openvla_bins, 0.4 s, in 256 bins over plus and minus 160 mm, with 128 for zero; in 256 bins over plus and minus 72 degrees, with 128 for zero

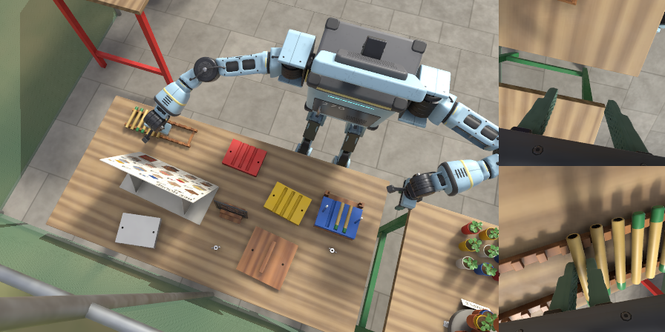R -422 -174 1671, -13 7 99, -92 -37 -9, 14. L 619 140 1443, 2 34 94, 34 -89 31, 62. Base. Camera 1540, -3 -33 -94

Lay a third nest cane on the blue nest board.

167 150 92 138 125 107 0 128 128 128 128 128 128 143 128 128 128
